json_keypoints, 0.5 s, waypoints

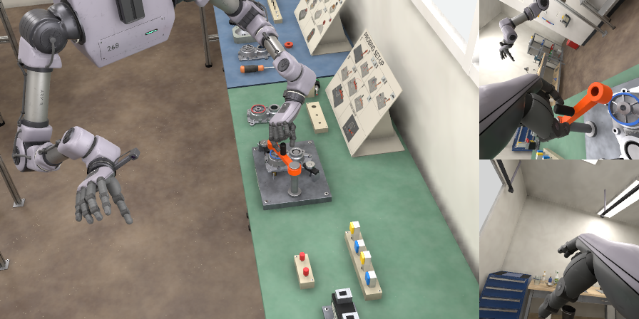R 569 -331 465, 88 -15 -44, 32 -50 80, 96, tips 15 -12 123, 26 105 124, 5 106 125, -16 106 122, -40 102 103. L 366 310 176, 47 -16 -87, 3 99 -17, 21, tips 15 -22 124, 23 -72 125, 5 -44 74, -11 -40 66, -27 -37 59. Base. Camera 1423 -562 1333, -63 41 -66, 60 80 -7
{"right": {"points": [462.7, -312.4, 517.5, 550.5, -301.5, 417.9, 587.1, -359.8, 511.2], "thumb": [15.0, -12.1, 123.1], "index": [25.9, 105.4, 124.4], "middle": [5.0, 106.3, 125.3], "ring": [-16.1, 106.2, 121.7], "little": [-39.7, 102.0, 103.2]}, "left": {"points": [309.2, 329.8, 279.6, 366.4, 330.3, 172.2, 365.3, 290.3, 179.1], "thumb": [14.5, -22.1, 123.8], "index": [22.7, -71.6, 125.4], "middle": [5.0, -43.7, 74.1], "ring": [-11.3, -39.9, 66.2], "little": [-27.0, -37.4, 59.1]}, "base": [0.0, 0.0, 0.000]}

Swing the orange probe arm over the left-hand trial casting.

{"right": {"points": [462.7, -312.7, 517.6, 550.4, -301.5, 417.9, 587.2, -359.9, 511.2], "thumb": [15.0, -12.0, 123.1]}, "left": {"points": [304.3, 331.9, 299.3, 361.5, 332.2, 191.9, 360.4, 292.5, 198.8], "thumb": [14.6, -21.9, 123.8], "index": [22.8, -70.3, 125.4], "middle": [5.0, -43.7, 74.2], "ring": [-11.5, -39.7, 65.6], "little": [-27.3, -37.5, 58.9]}, "base": [-0.1, -0.1, 0.000]}
